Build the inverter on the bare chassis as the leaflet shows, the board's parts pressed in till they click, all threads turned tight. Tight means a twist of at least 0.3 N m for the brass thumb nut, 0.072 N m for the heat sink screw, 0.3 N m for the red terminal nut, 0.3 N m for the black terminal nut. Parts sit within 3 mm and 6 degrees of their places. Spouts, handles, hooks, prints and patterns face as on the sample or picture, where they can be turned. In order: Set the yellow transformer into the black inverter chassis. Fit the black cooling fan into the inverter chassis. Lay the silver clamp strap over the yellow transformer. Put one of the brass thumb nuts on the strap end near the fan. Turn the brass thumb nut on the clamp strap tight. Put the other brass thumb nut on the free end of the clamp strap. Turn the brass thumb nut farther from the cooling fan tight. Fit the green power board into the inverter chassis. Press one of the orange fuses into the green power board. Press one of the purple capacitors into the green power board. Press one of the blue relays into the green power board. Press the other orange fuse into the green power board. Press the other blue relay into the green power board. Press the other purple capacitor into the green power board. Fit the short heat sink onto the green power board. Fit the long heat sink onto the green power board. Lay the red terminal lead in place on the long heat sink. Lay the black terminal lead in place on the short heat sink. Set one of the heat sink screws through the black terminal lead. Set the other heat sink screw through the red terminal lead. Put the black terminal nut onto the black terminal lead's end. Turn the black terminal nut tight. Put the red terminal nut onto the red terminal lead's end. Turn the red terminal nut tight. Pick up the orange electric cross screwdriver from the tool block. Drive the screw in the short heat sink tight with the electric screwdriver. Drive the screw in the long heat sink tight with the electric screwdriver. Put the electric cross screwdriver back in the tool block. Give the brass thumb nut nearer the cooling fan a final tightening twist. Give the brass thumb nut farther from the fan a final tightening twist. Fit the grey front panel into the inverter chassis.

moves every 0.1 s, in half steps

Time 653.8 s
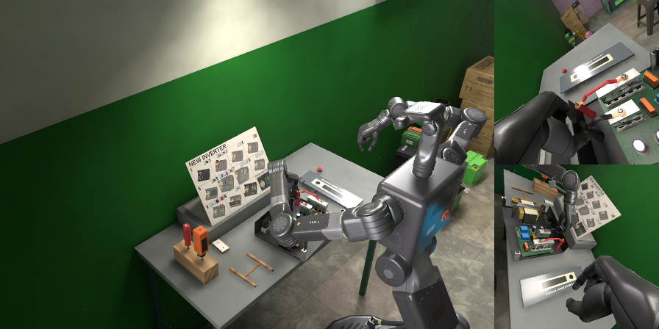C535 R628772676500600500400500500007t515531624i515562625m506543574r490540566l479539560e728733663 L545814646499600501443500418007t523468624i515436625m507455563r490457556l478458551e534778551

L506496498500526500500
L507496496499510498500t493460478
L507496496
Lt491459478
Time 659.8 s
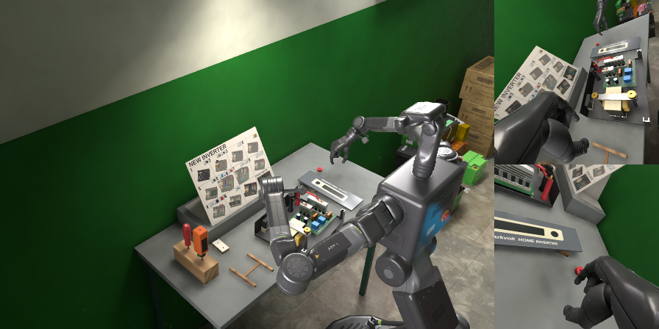C535 R611825726500600500402500483025t515519624i515574625m506544574r490540566l479539560e681748680 L522772569499600500500500400019t515477624i515429625m506457574r490460566l478461559e533745472

R503496498
R503496498
hold
R502496499
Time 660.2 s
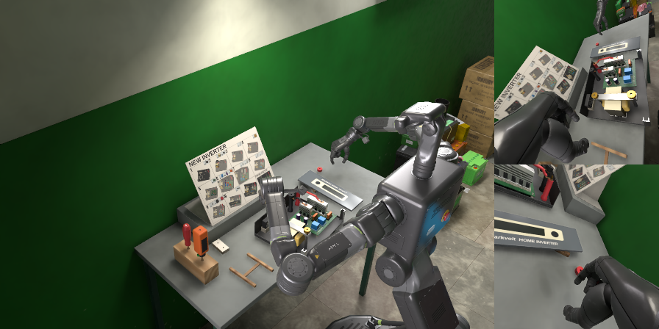C535 R611825726500600500402500483025t515519624i515574625m506544574r490540566l479539560e681748680 L522772569499600500500500400019t515477624i515429625m506457574r490460566l478461559e533745472

hold
hold
B503503500
B512512501
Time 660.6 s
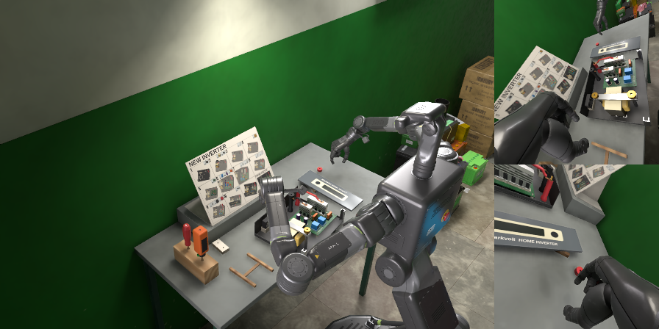C535 R611825726500600500402500483025t515519624i515574625m506544574r490540566l479539560e681748680 L522772569499600500500500400019t515477624i515429625m506457574r490460566l478461559e533745472

B523522501
L487504499501500497500 B531529501
B532530501
B525525502
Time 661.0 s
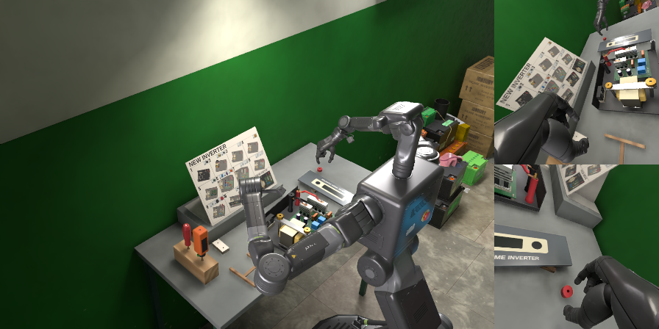C535 R594825726500600500402500482025t515519624i515574625m506544574r490540566l479539560e664748681 L505773569500600500500500400019t515477624i515429625m506457574r490460566l478461559e517745472

B513513501
L519490497
hold
hold
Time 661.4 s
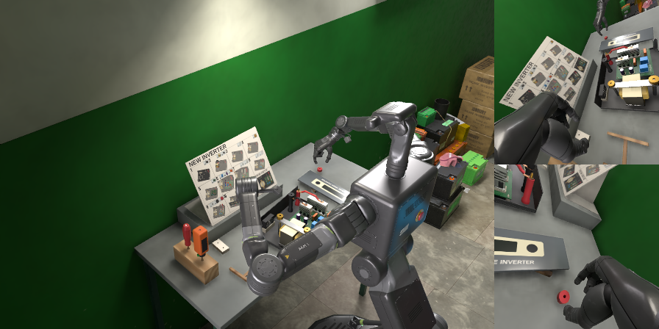C535 R591824726500600500402500482025t515519624i515574625m506544574r490540566l479539560e661747681 L503771569499600500500500400019t515477624i515429625m506457574r490460566l478461559e513745471

hold
hold
hold
hold
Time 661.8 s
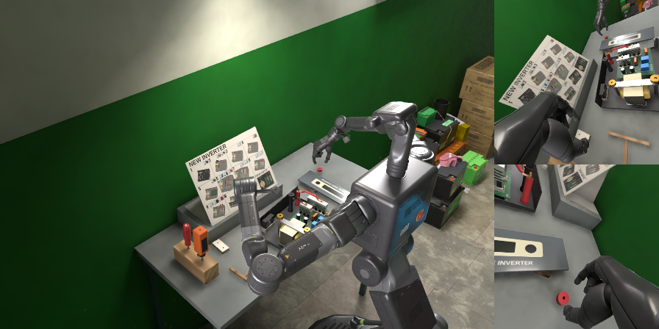C535 R589825726500600500402500482025t515519624i515574625m506544574r490540566l479539560e660748681 L501773569500600500500500400019t515477624i515429625m506457574r490460566l478461559e513745471

hold
hold
hold
hold
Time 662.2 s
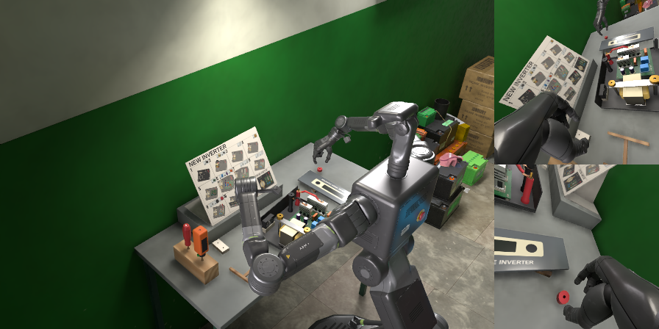C535 R590825727500600500402500482025t515519624i515574625m506544574r490540566l479539560e660748681 L502772569500600500500500400019t515477624i515429625m506457574r490460566l478461559e513745471

R500500500
hold
hold
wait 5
R501498497
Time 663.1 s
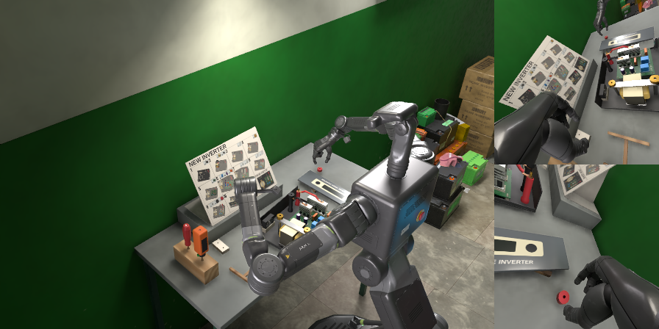C535 R590825727500600500402500482025t515519624i515574625m506544574r490540566l479539560e660748681 L501772569500600500500500400019t515477624i515429625m506457574r490460566l478461559e513745471

hold
hold
R500498500
R500512500e498516497
R499538498e491536494
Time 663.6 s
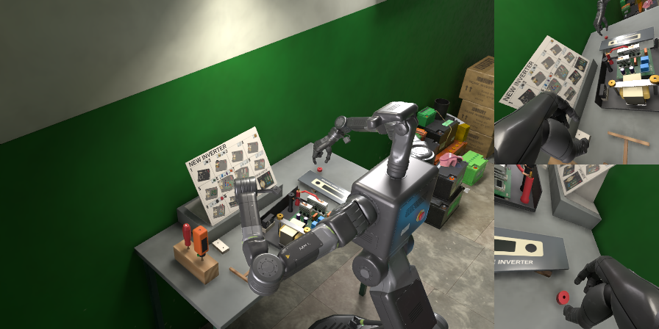C535 R589826726500600500402500482025t515519624i515574625m506544574r490540566l479539560e660749681 L501772569500600500500500400019t515477624i515429625m506457574r490460566l478461559e513745471

R500552500e486544493
R500550500e483534492
R500532500
R502512499
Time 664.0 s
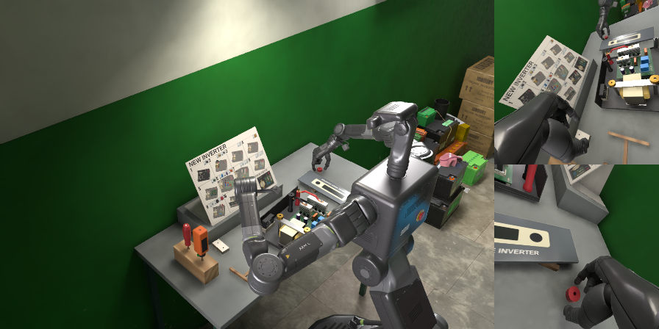C535 R589836727500600500402500482025t515519624i515574625m506544574r490540566l479539560e656756679 L501772569500600500500500400019t515477624i515429625m506457574r490460566l478461559e513745471

hold
hold
hold
Rt500506500i500496500
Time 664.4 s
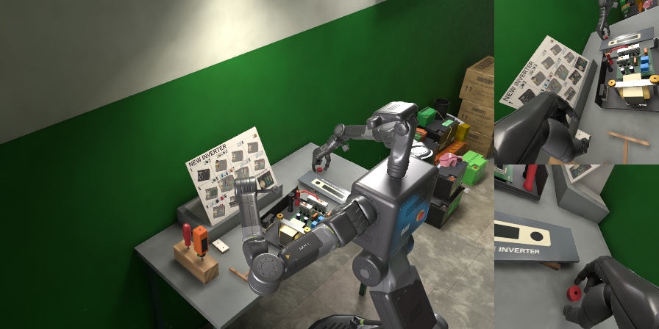C535 R589836726500600500402500482025t515519624i515574625m506544574r490540566l479539560e656757679 L501772569500600500500500400019t515477624i515429625m506457574r490460566l478461559e513745471

hold
Ri500496500
Rt500505500i500496500
Rt500504500i500496500
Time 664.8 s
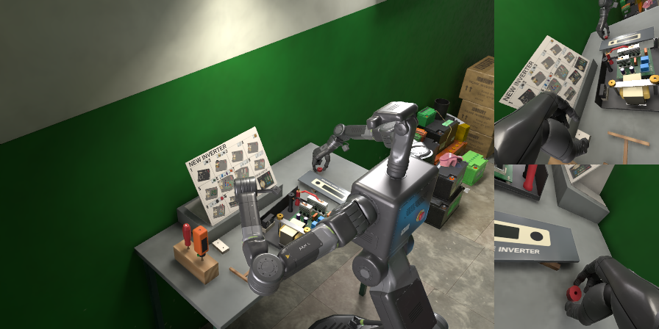C535 R589836727500600500402500482015t515527624i516569625m506544574r490540566l479539560e656757679 L501772569500600500500500400019t515477624i515429625m506457574r490460566l478461559e513745471

Rt500504500i500496500
Rt500504500i500496500
Rt500501500i499500500
Rt500505499i500495499m500500499r500500499l500500499
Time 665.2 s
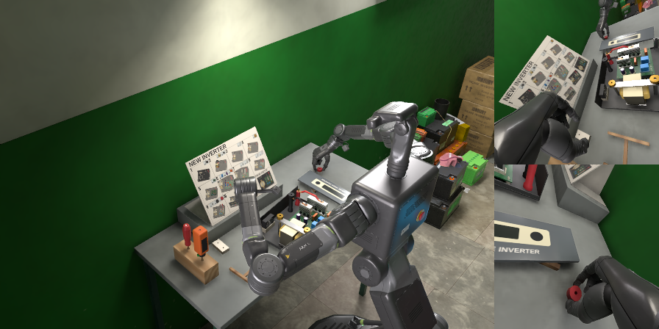C535 R589836727500600500402500482012t515528625i515568626m506544574r490540566l479539560e656757679 L501772569500600500500500400019t515477624i515429625m506457574r490460566l478461559e513745471

Rt501511497i501489497m500500497r500500497l500500497
Rt501514496i502486496l501500497
Rm500500497r500500497
Rt501514496i502486496m500500497r500500497l501501498
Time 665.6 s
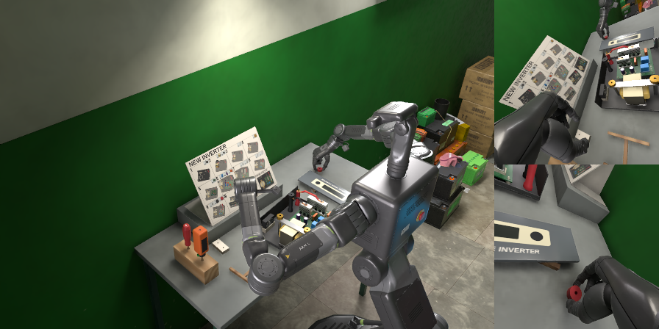C535 R589836727500600500402500482010t515530624i516566625m506544571r490540563l479539557e656757679 L501772569500600500500500400019t515477624i515429625m506457574r490460566l478461559e513745471

Rt501509498i501491498m500500497l500500498
Rt501506499i500494499m500500497r500500497l500500498
Rm500500497r500500497l500500498
Rm500500497r500501498l500501498
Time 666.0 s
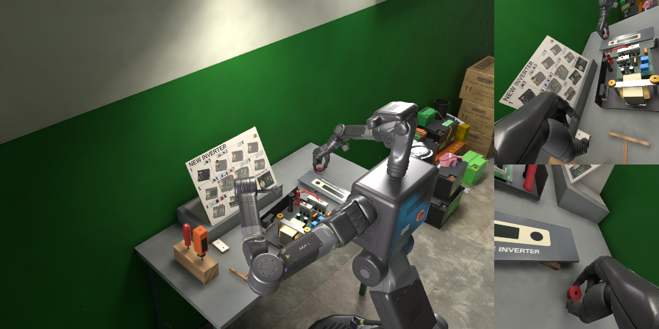C535 R589836727500600500402500482010t515529625i515566625m506544567r490540560l479540554e656757679 L501772569500600500500500400019t515477624i515429625m506457574r490460566l478461559e513745471

R501484497m500501498
R498462494500498500500
R493454481500488500500r500502499
R484462460500476500500
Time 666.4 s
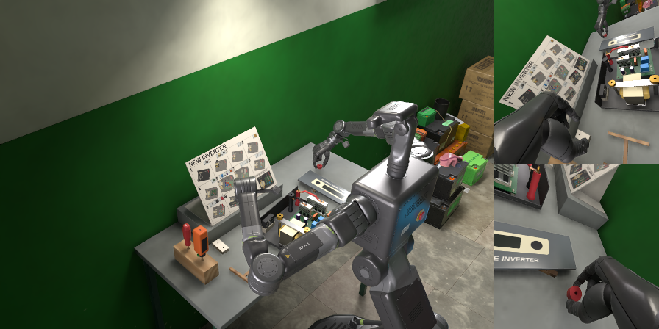C535 R589830725500600500402500479011t515529625i515566625m506545565r490541558l478541553e658753680 L501772569500600500500500400019t515477624i515429625m506457574r490460566l478461559e513745471

R475472447500466500500
R474476445500464500500
R473478446500464500500
R475480447500464500500e482486502
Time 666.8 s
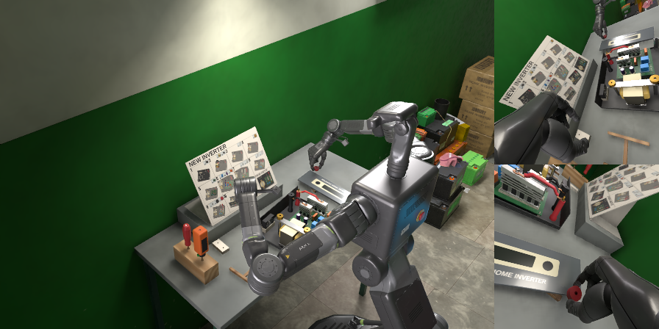C535 R582825712500600500413500451011t515529625i515566625m506545565r490542558l478541553e657751680 L501772569500600500500500400019t515477624i515429625m506457574r490460566l478461559e513745471

R475480447498464501500
R475478447498464501500
R477480449500464500500
R478480450500464500500
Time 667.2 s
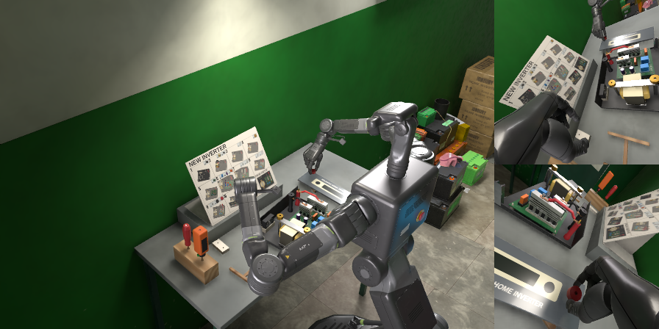C535 R577821701500600500429500430011t515529625i515566625m506545565r490542558l478541553e653749681 L501772569500600500500500400019t515477624i515429625m506457574r490460566l478461559e512745471

R478480450500464500500
R477480449500464500500e464486499
R478480450500464500500
R476480451500464500500
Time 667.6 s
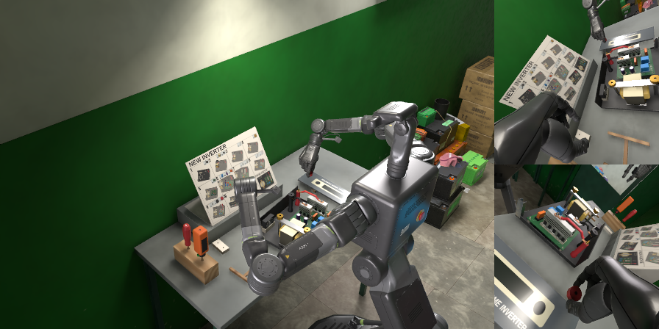C535 R571817690500600501451500413011t515529625i515566625m506545565r490542558l478541553e646746680 L501772569500600500500500400019t515477624i515429625m506457574r490460566l478461559e513745471

R477482449499464498500
R477480449497464499500
R478480450500464500500
R478480450500464500500
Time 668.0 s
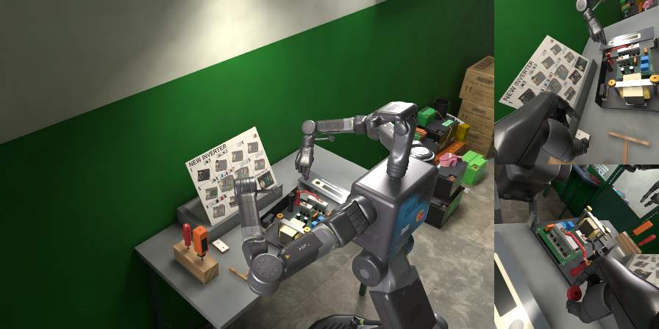C535 R566813679500600500476500403011t515530625i515566625m506545565r490542558l478541553e638746679 L501772569500600500500500400019t515477624i515429625m506457574r490460566l478461559e513745471

R477480449500464500500e459486488
R475480447500464500500
R477478446500464500500
R477478446500466500500
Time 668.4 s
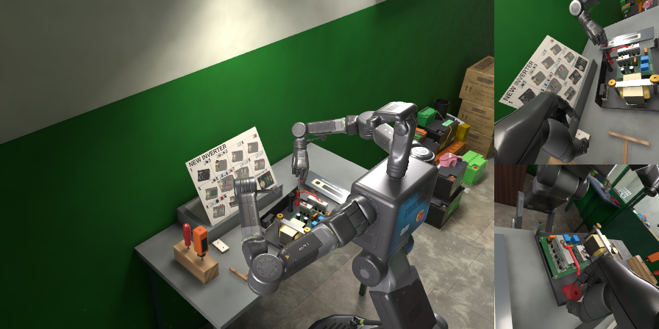C535 R561810669500600500500500400011t515530625i515566625m506545565r490542558l478541553e629743676 L501772569500600500500500400019t515477624i515429625m506457574r490460566l478461559e513745471

R477480449500466500500
R478482450498468501500
R483492459498474501500e460496483
R491510475500484500500e472502487
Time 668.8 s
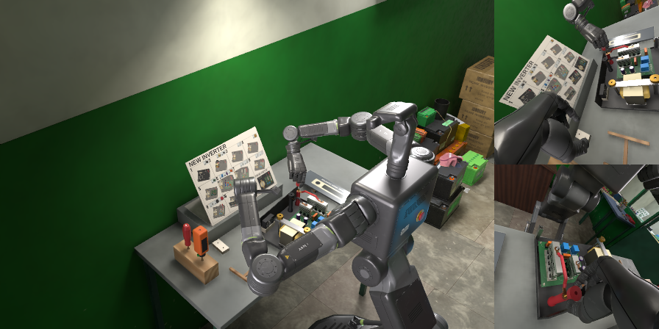C535 R555807659500600500523500403011t515530625i515566625m506545565r490542558l478541553e620742672 L501772569500600500500500400019t515477624i515429625m506457574r490460566l478461559e513745471

R498518489e486506493
R502510496500498500500
R503500501
hold
hold
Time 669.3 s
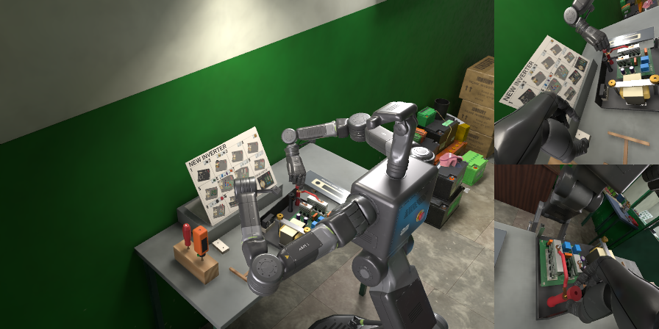C535 R555809658500600500526500403011t515530625i515566625m506545565r490542558l478541553e618743671 L501772569500600500500500400019t515477624i515429625m506457574r490460566l478461559e512745471

R504500500
R506504501
R507508503502500499500
R507510503
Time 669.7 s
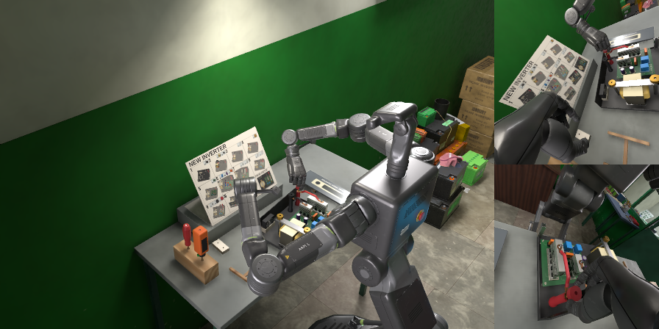C535 R555810658500600501526500403011t515530625i515566625m506545565r490542558l478541553e618744672 L501772569500600500500500400019t515477624i515429625m506457574r490460566l478461559e513745471

R503510501
R503508501
R502508499
R503506501
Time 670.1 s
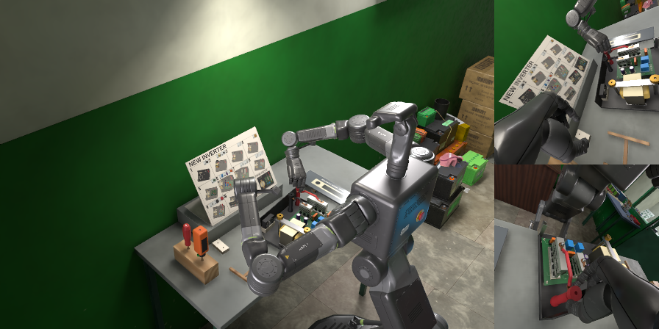C535 R555813658501600501526501403011t515530625i515566625m506545565r490542558l478541553e618745671 L501772569500600500500500400019t515477624i515429625m506457574r490460566l478461559e512745471

hold
Rt501508498i502492498
R503502501t501509498i502491498m500500499r500500499l500501499
Rt501511497i502489497m500500498l500501498
R504500500t501513496i502488496r499501498
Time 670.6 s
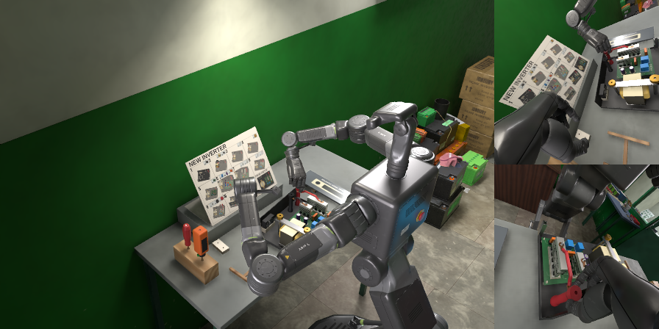C535 R555813658501600501526501403010t515530624i516566625m506545564r490542557l478541552e618745671 L501772569500600500500500400019t515477624i515429625m506457574r490460566l478461559e512745471

R504498500498500501500t501514496i502486496
hold
Rt501512496i501489497
Rt500507498i500493499
Rt500506498i500495499r500500501
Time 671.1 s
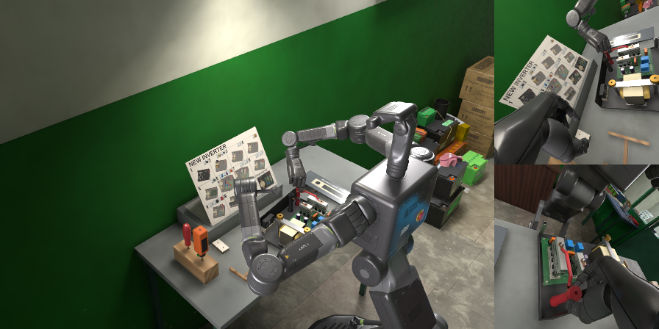C535 R555813658500600500526500403010t515530624i515566625m506545563r489543556l478542551e618745671 L501772569500600500500500400019t515477624i515429625m506457574r490460566l478461559e512745471

Rt501506499m500500501r500499501l501500501
hold
hold
R504498500
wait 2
R504498500498520501500
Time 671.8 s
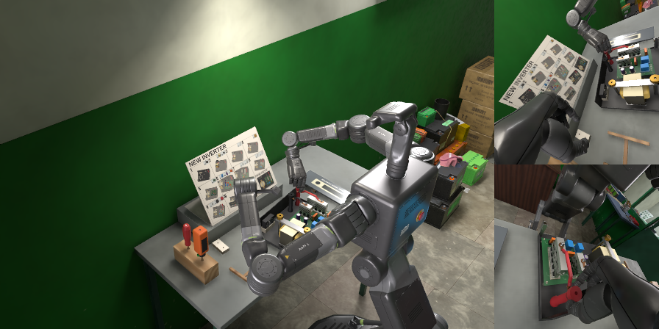C535 R555813658500600500525500403011t514529625i515566625m506544564r490542557l479542552e618745671 L501772569500600500500500400019t515477624i515429625m506457574r490460566l478461559e513745471

R504498500500544500500
R504500500500572500500t502509498i501494499e566492529
R503498501500596500500t502508498
R503498501500608500500e596480531
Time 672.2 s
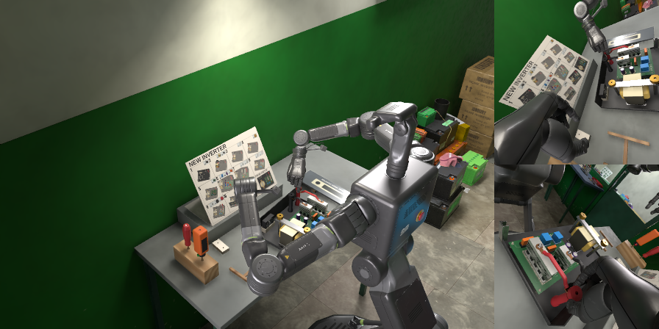C535 R556813658501600500467501406010t514530624i515566625m506545564r490542557l479542552e631744677 L501772569500600500500500400019t515477624i515429625m506457574r490460566l478461559e512745471

R503498501500608500500t503509498i501491498m500500499
R503498501499596503500t502510497i501489497r500501499l500500499e569460515
R503500501501582502500t503511497i502488497
R501498502501574502500t503513496i502486496e519436500
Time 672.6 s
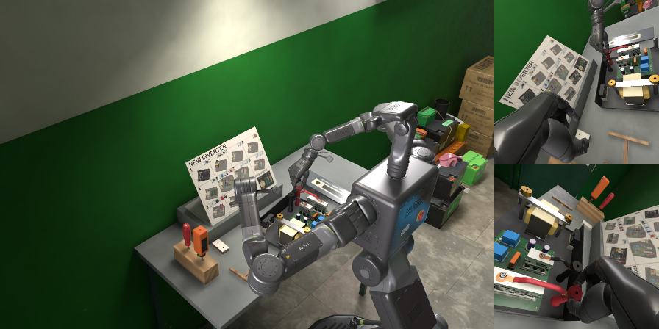C535 R556813658501600500415501447009t514531624i516566625m506544563r490543556l478542551e645736680 L501772569500600500500500400019t515477624i515429625m506457574r490460566l478461559e513745471

R501498502501556502500t503514496i502485495
R503498501500542500500t502512496i501487496
R501498502500536500500t501507498i500492498m500501499r500500499
R504498502500536500500t501505499i501494499
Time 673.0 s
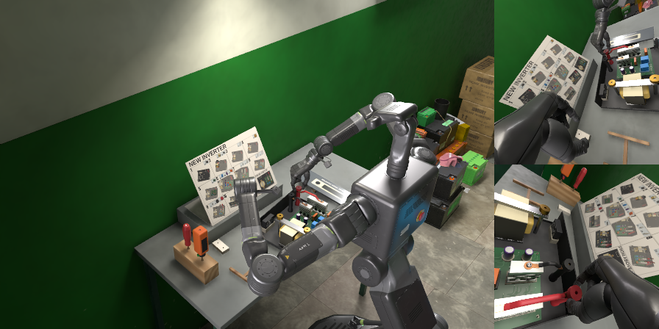C535 R556813658500600500403500477010t515530624i515566625m506545563r490543556l478542551e643724679 L501772569500600500500500400019t515477624i515429625m506457574r490460566l478461559e513745471

R504498502500536500500m500500501r500500501e480460487
R504500500499536498500t501506498i501492498r500500501l500500501
R503500501500542500500i501493498e527548516
R504498502500548500500i501492498
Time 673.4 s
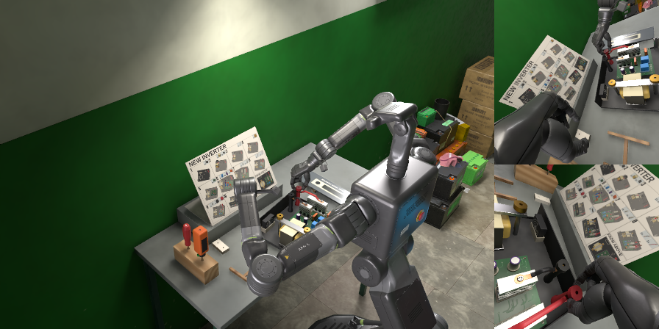C535 R556813657501600500400501501010t515531624i515566625m506545564r490543557l478542552e643723678 L501772569500600500500500400019t515477624i515429625m506457574r490460566l478461559e512745471

R503498505501536502500t502508498i501491497
R502498503t501509498i501488497m500500499r500500499l501500499
R502498503500504500500t500510498i501487497
Rt501512497i502486496
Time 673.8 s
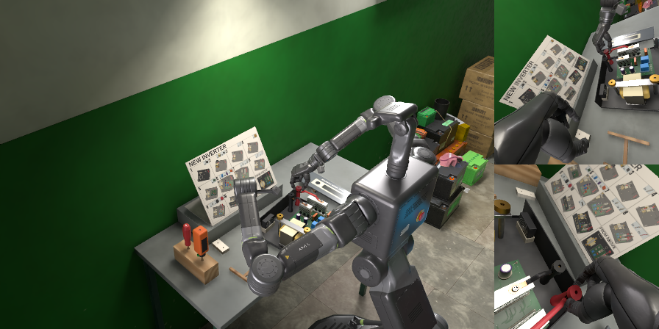C535 R556813657500600500401500516009t516531624i515566625m506545563r490543556l478542551e645727680 L501772569500600500500500400019t515477624i515429625m506457574r490460566l478461559e513745471

Rt501514496i502485496
R504498502t501511497i502488497
R503498501t500504499i500495499
R500496500500498500500t500499500i499500500
R500496500500490500500t500498500i500501500e503500501
R500496500500480500500t500498500i500502500e506504501
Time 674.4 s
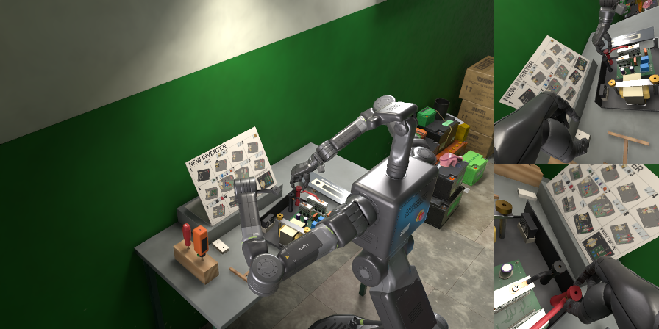C535 R556813657500600500401500513012t516529624i515567626m506545563r490543556l478542551e645727680 L501772569500600500500500400019t515477624i515429625m506457574r490460566l478461559e512745471

R501498497500470500500t500498500i500502500
R501498497500462500500t500498500i500502500
R503498501500460500500t500497500i500501500m500500502r500499502l500499501
R501496502501460502500t500497500m500499506r500497503l501497503e500500500
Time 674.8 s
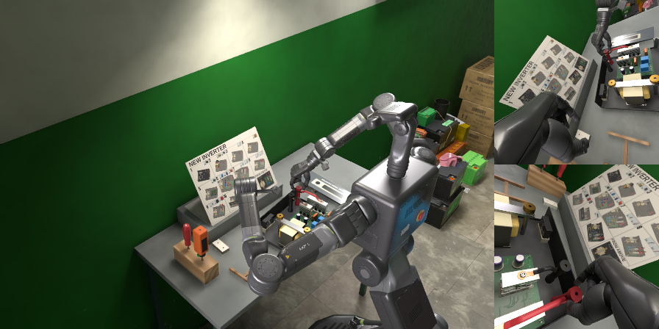C535 R555813657501600500400501491015t516527624i515569626m506545563r490543556l478542551e643723679 L501772569500600500500500400019t515477624i515429625m506457574r490460566l478461559e513745471

R501498502501458502500r500498506l500498505e515542509
R503500501500452500500m500500506r500500504e523578514
R503498501500444500500m500500502r500500504l500500502e518592510
R503498501498442501500m500500502l501500502e507584503 Le500500500
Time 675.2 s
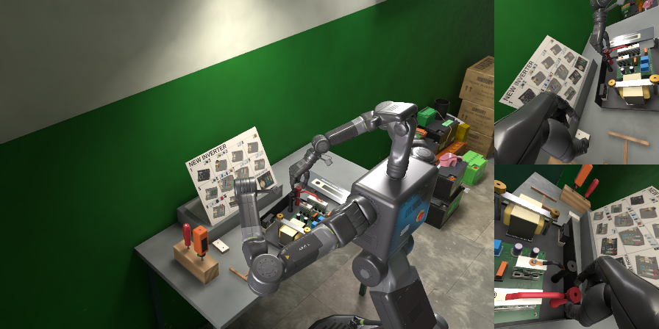C535 R555813657500600500411501455017t516525624i515570626m507544570r490541562l478539556e647737681 L501772569500600500500500400019t515477624i515429625m506457574r490460566l478461559e512746472

R503498501500430500500m500500502r500500502
R501498502501414502500r500500502
R502502499500404500500m500500502r500500502l500500502
R502498499500402500500m500500502
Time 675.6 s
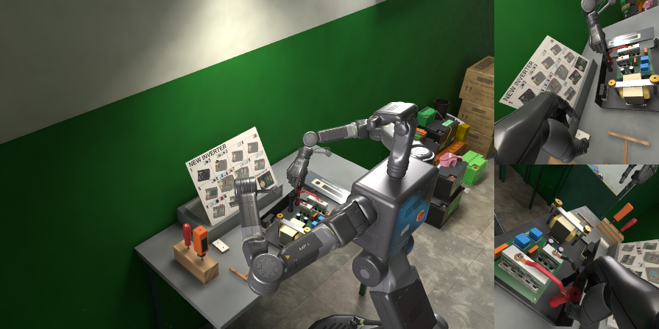C535 R555813657500600500444500417017t516525624i515570626m507544572r490541564l479539557e639748679 L501772569500600500500500400019t515477624i515429625m506457574r490460566l478461559e513745471

R502498499500400500500t500499500r500500501l500500502e410508470
R502498499500402500500m500500502
R503496501502416499500
R503498501502436499500e441490471
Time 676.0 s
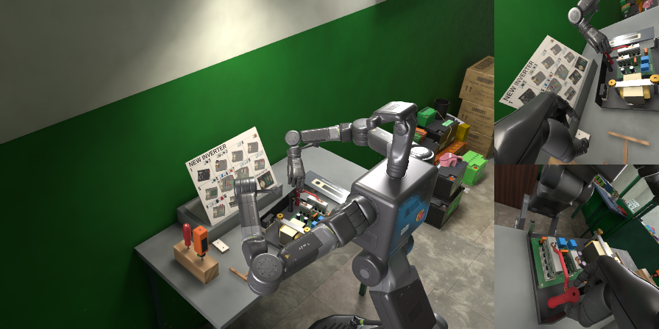C535 R555813657500600499518499402018t515524624i515570626m507543574r490540566l479539559e621750672 L501772569500600500500500400019t515477624i515429625m506457574r490460566l478461559e513745471

R504498502503462501500
hold
hold
hold
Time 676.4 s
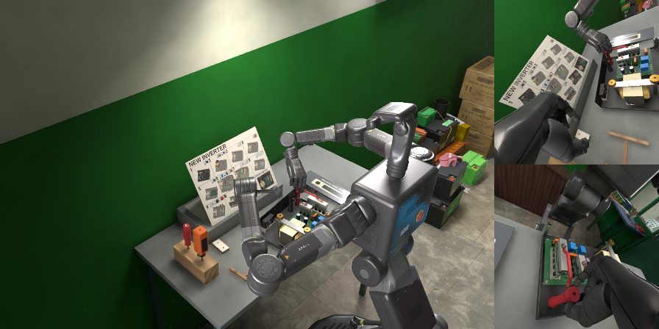C535 R555812657500600500535500406018t515524624i515570626m507543574r490540566l479539560e617749670 L501772569500600500500500400019t515477624i515429625m506457574r490460566l478461559e512745471

Rt500501500i500498500
Rt500505500i500495500
Ri500495500
Ri500494500
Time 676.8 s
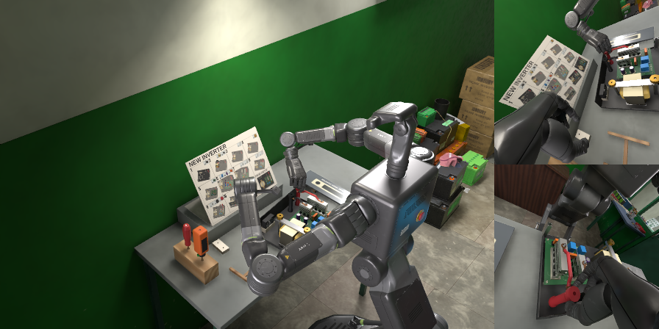C535 R555813657500600500534500406013t516526624i515566626m507543574r490540566l479539560e617748670 L501772569500600500500500400019t515477624i515429625m506457574r490460566l478461559e512745471

R503498501500502500500t499499500i500497500
R503498501500508500500t500505499i501494498m500500499
R503498501500522500500t501512497i502489496m500500497r500500497l501500498
R503500501500542500500t501517496i502484495e535496518
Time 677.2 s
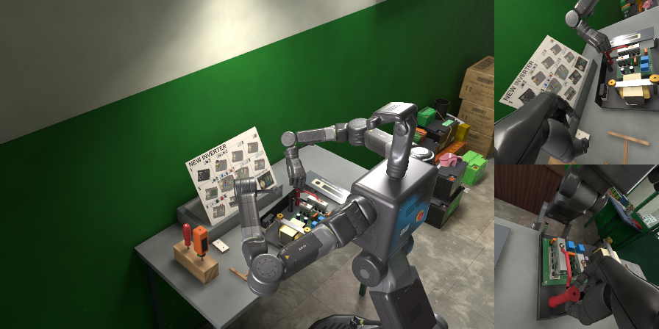C535 R555813657500600500527500404012t515527624i516564625m507544573r490540565l479539559e618749671 L501772569500600500500500400019t515477624i515429625m506457574r490460566l478461559e512745471

R503498501500572500500i502485495m500500497r500500497l501500497
R504498500501596502500t502515496m500500497r500500497l501500497e589492538
R504498500499606503500m500500497
R504498500498606501500m500500497r500500497l500500498e588482527
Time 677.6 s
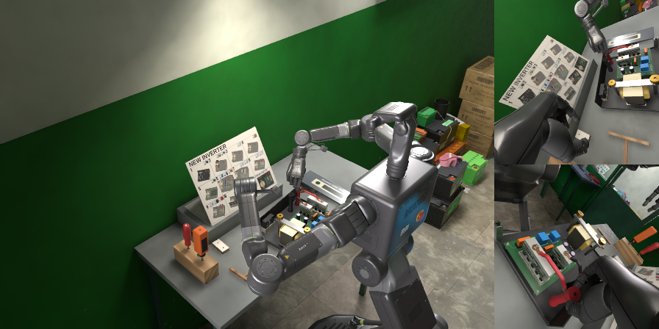C535 R555813657500600501464501407010t514528624i515564625m507544569r490540561l479539555e635747678 L501772569500600500500500400019t515477624i515429625m506457574r490460566l478461559e512745471

R504498500498596501500m500500497r500500497l500500498
R503498498501588502500e553452511
R503498498501578502500t503515496m500500497r500501497l500501498
R503498498498564501500e513442501 Le500502500
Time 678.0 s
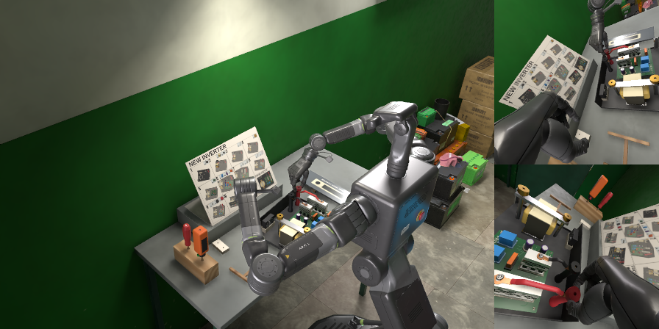C535 R555813658500600501414501449010t514528624i515564625m507544566r491540558l479539553e647738681 L501772569500600500500500400019t515477624i515429625m506457574r490460566l478461559e513745471

R503498498498556501500t504515496m500500497
R503500498500552500500m500501498r499501499l500501499e502470499
R505500497502552499500e508506502
R505498497502552499500
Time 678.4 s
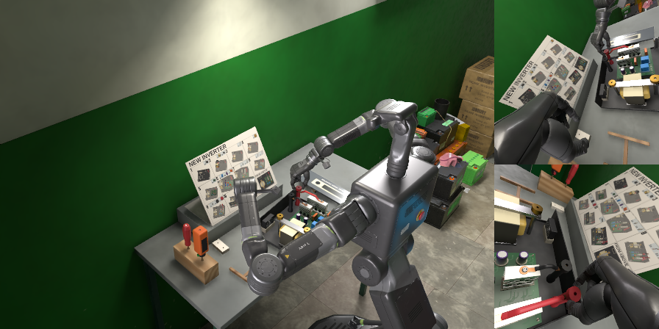C535 R555813658500600500401500486011t514529624i515564625m507545563r490542557l478541552e648732681 L501772569500600500500500400019t515477624i515429625m506457574r490460566l478461559e513745471

R503498498500550500500r500502499l500501499
R502498496501532502500
hold
hold
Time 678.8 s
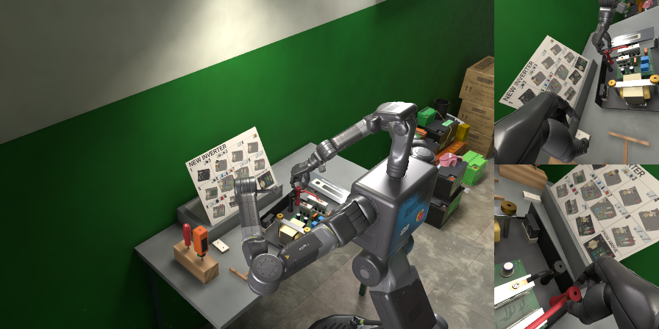C535 R555813658499600500401499510010t514529624i515565625m507545563r490543556l478542551e649736681 L501772569500600500500500400019t515477624i515429625m506457574r490460566l478461559e512746471

R502498499500500500500
hold
hold
hold
hold
